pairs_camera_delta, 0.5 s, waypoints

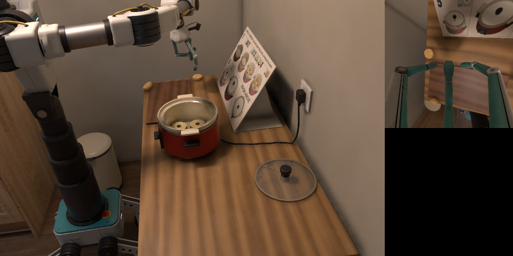R -18 -284 1522, 21 64 74, -30 76 -58, 73, tips 0 -42 200, 36 21 200, 38 -22 122. Camera 807, -9 -81 -58

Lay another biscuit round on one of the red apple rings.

position x=+9 y=+10 z=+98 rotation rx=-0.9 ry=-16.5 rz=-31.9 grip=+1 thumb thumb_x=+0 thumb_y=+0 thumb_z=+0 index index_x=+0 index_y=+0 index_z=+0 middle middle_x=+0 middle_y=+1 middle_z=+0
